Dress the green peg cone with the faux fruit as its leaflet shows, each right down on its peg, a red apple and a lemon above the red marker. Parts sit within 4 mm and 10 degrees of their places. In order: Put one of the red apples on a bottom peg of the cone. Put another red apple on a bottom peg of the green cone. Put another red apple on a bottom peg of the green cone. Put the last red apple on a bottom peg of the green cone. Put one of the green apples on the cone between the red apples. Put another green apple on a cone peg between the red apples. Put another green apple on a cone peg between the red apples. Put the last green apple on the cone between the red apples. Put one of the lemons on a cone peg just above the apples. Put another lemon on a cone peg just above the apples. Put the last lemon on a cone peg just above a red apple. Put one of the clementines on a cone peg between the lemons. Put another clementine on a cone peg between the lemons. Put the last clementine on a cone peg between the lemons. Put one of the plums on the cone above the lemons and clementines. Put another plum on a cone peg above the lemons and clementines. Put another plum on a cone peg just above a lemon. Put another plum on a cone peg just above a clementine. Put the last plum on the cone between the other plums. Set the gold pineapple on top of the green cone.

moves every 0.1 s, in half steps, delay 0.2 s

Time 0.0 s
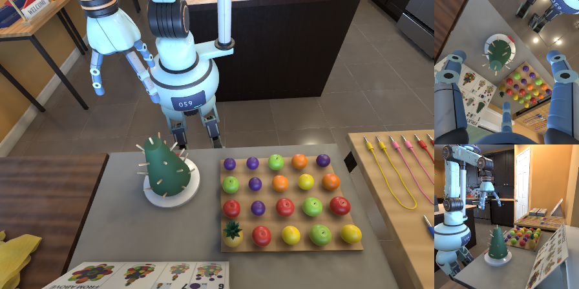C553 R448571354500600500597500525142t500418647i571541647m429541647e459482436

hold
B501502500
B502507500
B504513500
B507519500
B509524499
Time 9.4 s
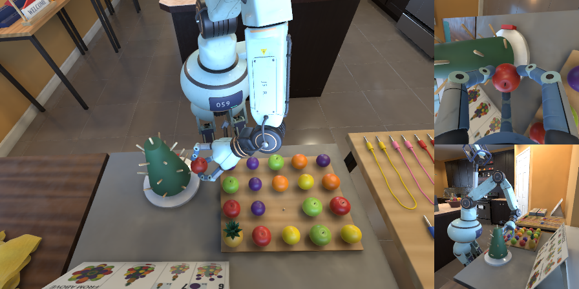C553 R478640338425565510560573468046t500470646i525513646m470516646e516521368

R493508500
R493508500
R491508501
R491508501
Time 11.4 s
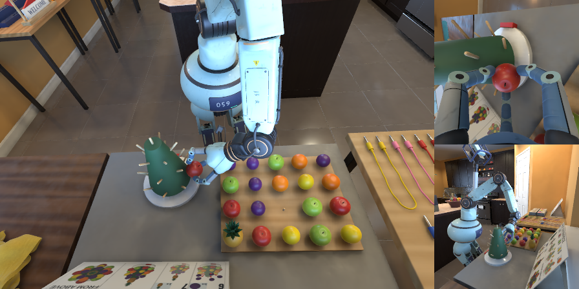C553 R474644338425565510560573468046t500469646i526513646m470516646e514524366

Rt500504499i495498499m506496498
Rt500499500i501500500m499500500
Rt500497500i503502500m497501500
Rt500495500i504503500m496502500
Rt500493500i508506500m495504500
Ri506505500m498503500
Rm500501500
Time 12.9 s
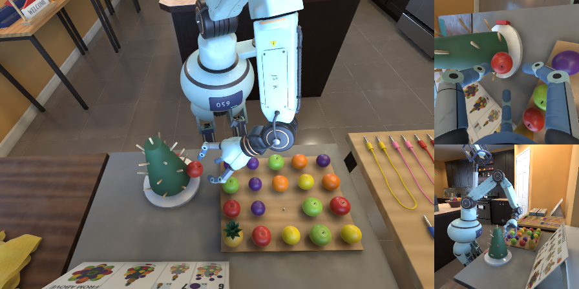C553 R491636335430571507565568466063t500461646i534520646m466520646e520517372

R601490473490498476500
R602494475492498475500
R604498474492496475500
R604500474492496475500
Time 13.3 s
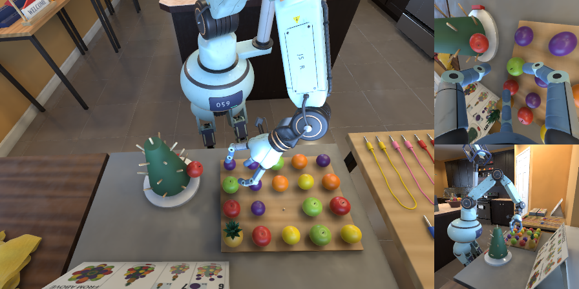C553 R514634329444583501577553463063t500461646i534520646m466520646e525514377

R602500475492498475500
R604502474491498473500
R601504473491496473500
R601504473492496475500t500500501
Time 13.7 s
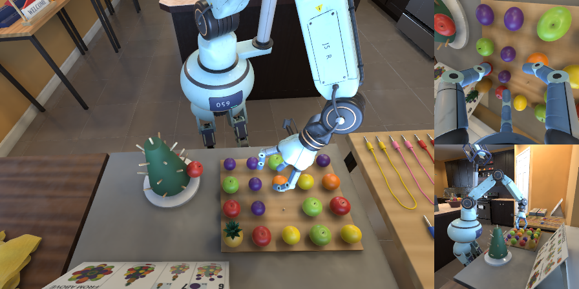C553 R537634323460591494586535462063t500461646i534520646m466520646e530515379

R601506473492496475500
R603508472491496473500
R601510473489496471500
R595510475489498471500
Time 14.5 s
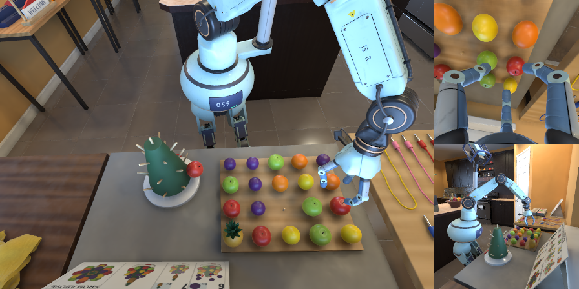C553 R577637313494598481593499464063t500461647i534520646m466520646e539521379

hold
hold
hold
R500520496
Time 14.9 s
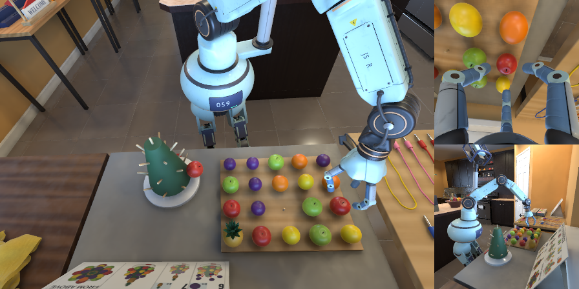C553 R581640311498598479593494464063t500461647i534520646m466520646e540524377

R499540491
R498550489
R499552491
R500542493
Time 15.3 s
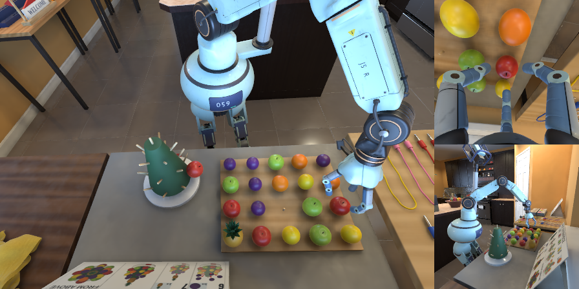C553 R581647310498598480593494464063t500461647i534520646m466520646e542529375

R500528493
R499514498
R500504500
hold
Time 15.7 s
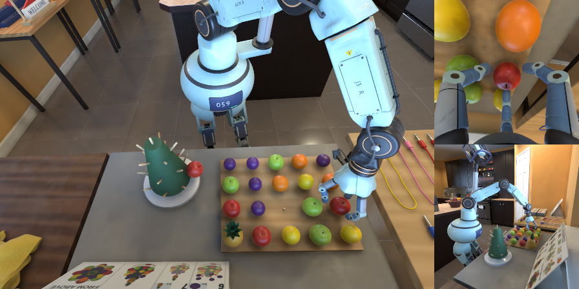C553 R581653308498598480593494464063t500461647i534520646m466520646e543534372

hold
Rt500506500i495498501m504498501
Ri492495501
Rt500506500i496498500m504498500
Rt500505500i495497500m505497500
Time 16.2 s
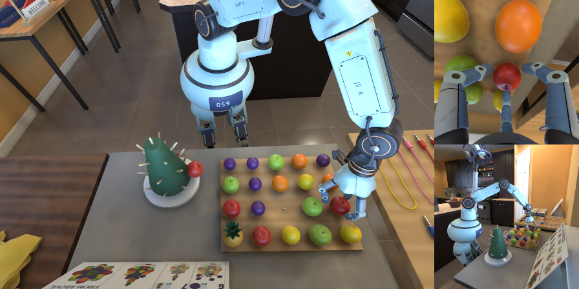C553 R581653308498598479593494464058t500464647i532519647m467519647e543534372

Rt500504499i496498499m505497499
Rt500509497i487493496m513492496
R500496500t500514495i481489492m519489492
R500478500t500512496i483490493m517491493
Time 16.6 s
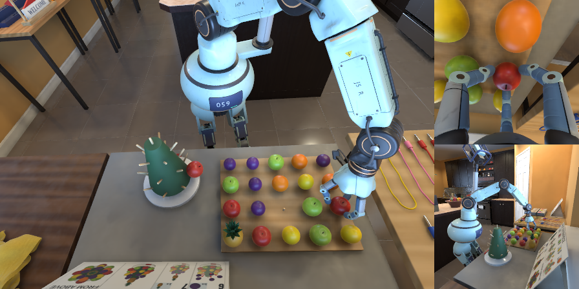C553 R581653308498598479593494464049t500469647i528516647m471517647e543534372

R496458500t500511496i485491494
R481448500504500502500t500510496i486492494m515493494
R462446500508502505500i486493495m515493495
R437450501512506509500t500510497
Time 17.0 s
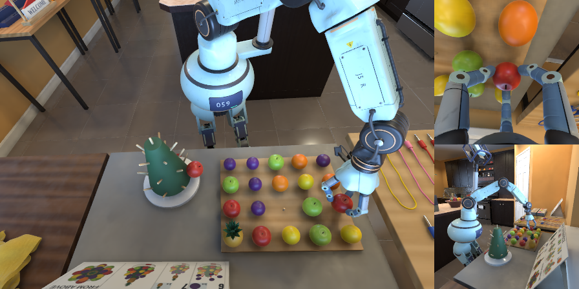C553 R579646309498598480593495464046t500470646i527515646m472515646e541529374

R417454502516506511500t500511497i484492494m516492494
R405458502519506512500
R400462501520506514500
R398466499522506513500
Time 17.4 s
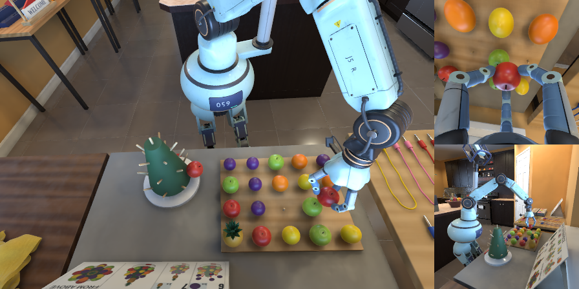C553 R562635309490599491592505460046t500470646i527515646m472516646e532521375

R397468497521506511500
R394474495520506509500t500510497i485493495m515493495
R395478496520506509500
R392482496521506508500t500509497i486493495m514493495
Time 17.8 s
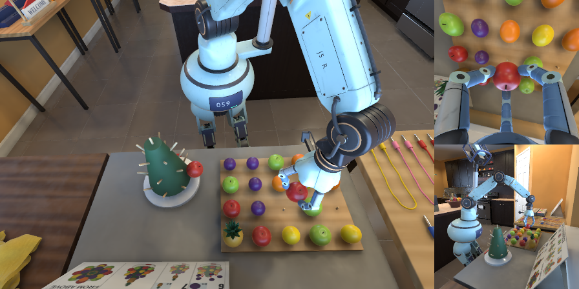C553 R542629309484599505589517458046t500470646i527515646m472516646e525519373

R393484493520508506500
R390488492520508506500i487493495m513494495
R393494493519506505500
R393500493520506502500
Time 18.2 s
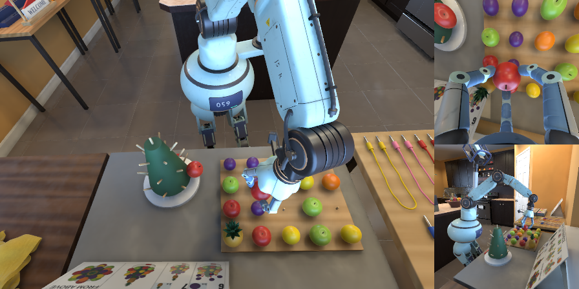C553 R515624309480595522586528457046t500470646i527515646m472516646e512521368

R394504492519508500500
R392510491519508500500
R390514490519506500500i486493495m514493495
R392520489516506500500
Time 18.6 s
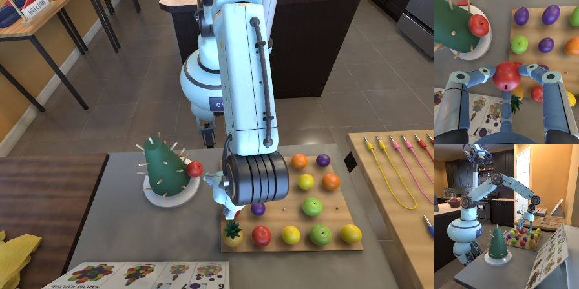C553 R492625308482591537583535457046t500470646i527515646m472516646e501528361

R393524490515506498500
R393528490514506496500
R397532493513506494500
R410532499510506494500
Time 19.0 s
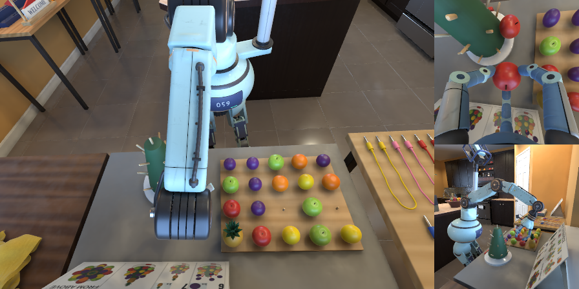C553 R468630306486586549582538457046t500470646i527515646m472516646e487543354

R423532505509506495500
R448528511
R473524514502502499500
R489514509
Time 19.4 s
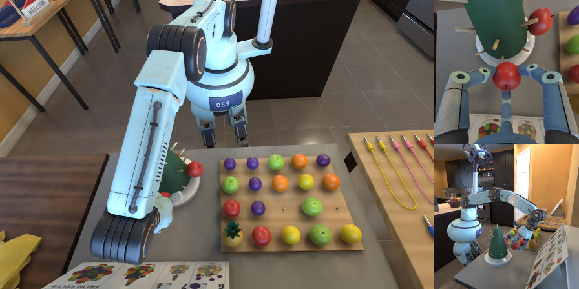C553 R452636307492583555582537456046t500470646i527515646m472516646e477556352

R498506504
hold
hold
R500500500
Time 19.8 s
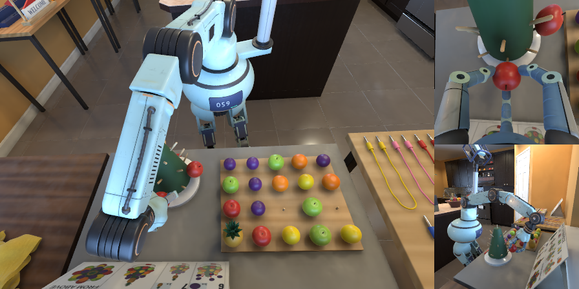C553 R450638308492583555582537456046t500470646i527515646m472516646e476556352

R499502503
R499504505
R499504505
R500506507
R501508509
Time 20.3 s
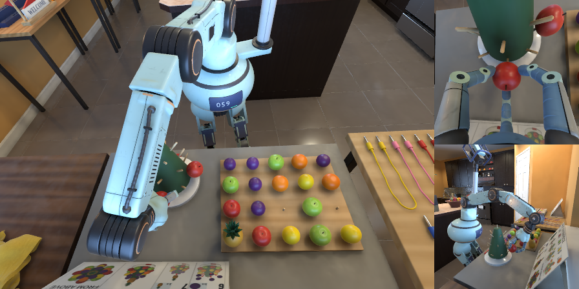C553 R450639309492583555582537456046t500470646i527515646m472516646e476555353

R501508509
R500506507
R500508507
R500508507
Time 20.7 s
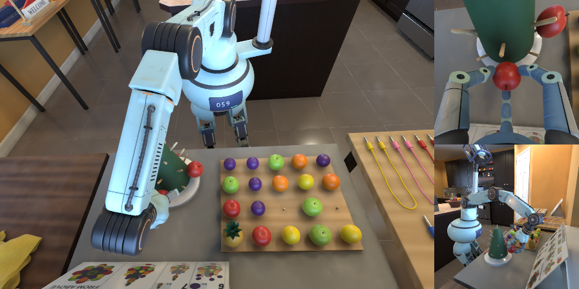C553 R450640310492583555582537456046t500470646i527515646m472516646e476554353

R500508507
R499508510
R499508510
R500508507
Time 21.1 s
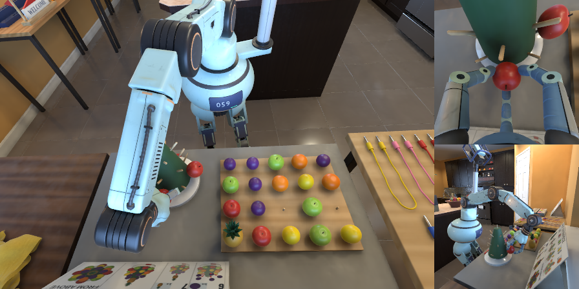C553 R450642312492583555582537456046t500470646i527515646m472516646e476553353

R500504504
hold
hold
Rt500506498i490495496m510496497
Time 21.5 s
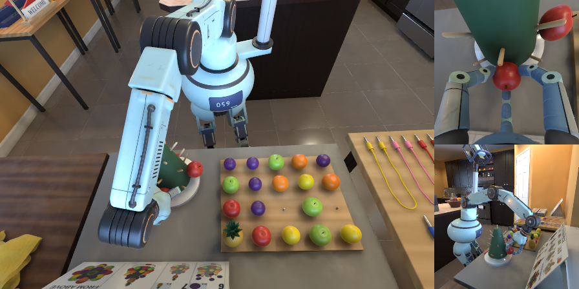C553 R450643313492583555582537456046t500470646i527515646m472516646e476552353

Rt500501500i498499500m502499500
Rt500498500i501501500m499501500
Rt500496500i503502500m497502500
Rt500493500i506503500m495503500
Rt500493500i506504500m494504500
Rm496503500
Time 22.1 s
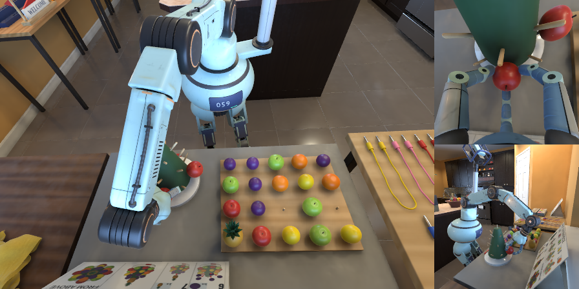C553 R450643314492583555582537456052t500467646i529517647m469517647e476552353

Ri502501500m499501500
R501496497m501500500
R502478485
R508464474
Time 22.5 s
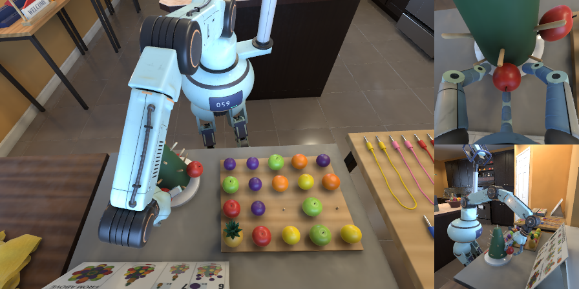C553 R450644314492583555582537456064t500461646i534520647m465520647e476552353

R523460472496502500500
R541460475490504499500
R563458473486504499500
R581458472483506499500
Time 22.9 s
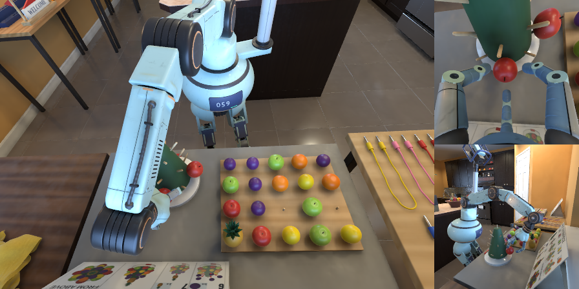C553 R454636308493584553581536454063t500461646i534519647m466520647e478549354

R591458472480506498500
R595458475477506497500
R596460477476506498500
R599464477476506498500
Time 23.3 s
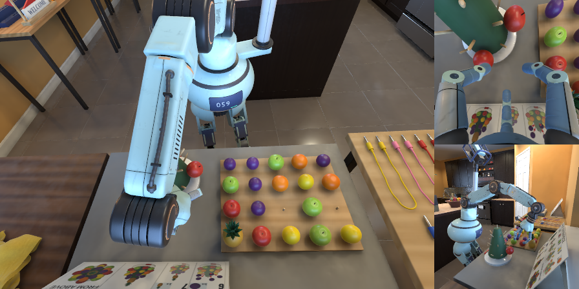C553 R472627302495591541580528447063t500461646i534519647m466520647e488537357

R602470475477508497500
R603480477477508497500
R602496480477506497500
R599512482477506497500
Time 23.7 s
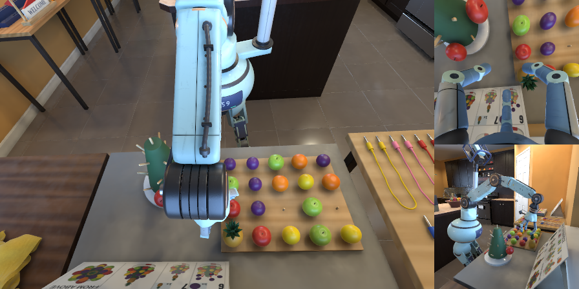C553 R491621297497596526577519440063t500461646i534519647m466520647e496528361

R585532481480506498500
R570550481482506497500
R550562481485504498500
R532566483485504498500
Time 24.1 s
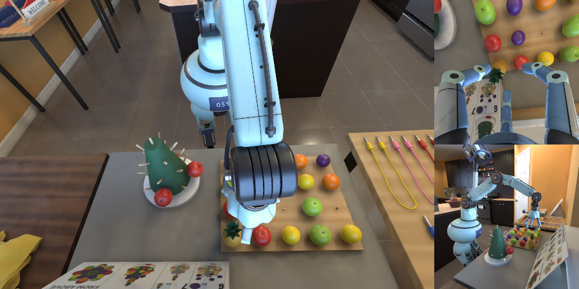C553 R514625291499600509574507433063t500461646i534519647m466520647e507525364

R516558488
R505546497
R499522498
hold
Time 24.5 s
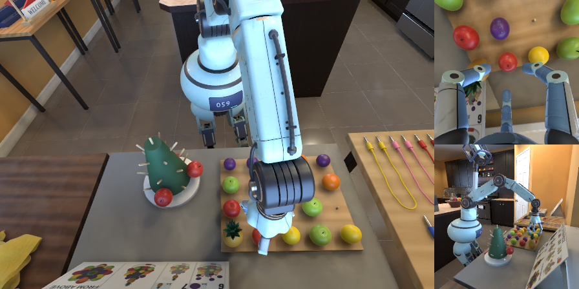C553 R521638288500600501573501431063t500461646i534519647m466520647e509531361

R500500500
hold
R500506500
R500522500
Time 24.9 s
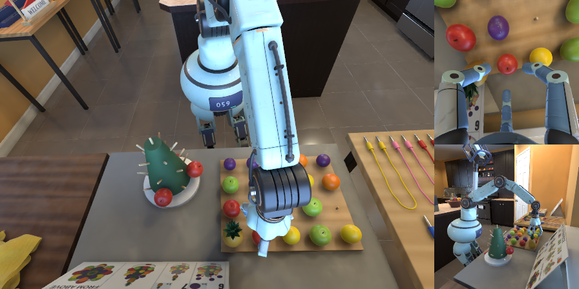C553 R521640288500600501573500431063t500461646i534519647m466520647e509531361

R503540501
R503550501
R500550500
R500538500
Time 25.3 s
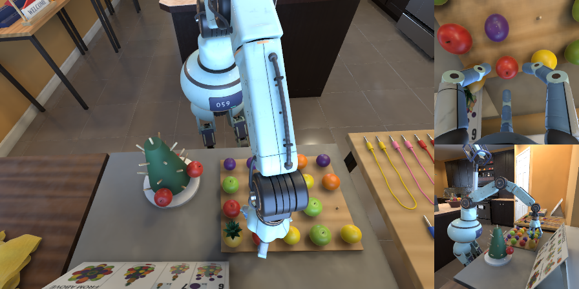C553 R521646288500600501573500431063t500461646i534519647m466520647e510534359

R500524500
R500512500
hold
R500500500
